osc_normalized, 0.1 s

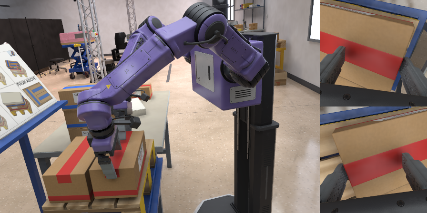R 503 142 188, 9 33 -94, 26 90 34, 94. L 553 315 191, -10 -34 -94, 26 90 -35, 94. Base. Camera 531 986 565, -19 -93 -32, -97 23 -9

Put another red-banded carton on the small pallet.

[0.016, -0.008, -0.001, -0.001, -0.001, -0.018, -1.00, 0.019, -0.014, -0.007, 0.000, 0.000, 0.000, -1.00, 0.000, 0.000, 0.000]
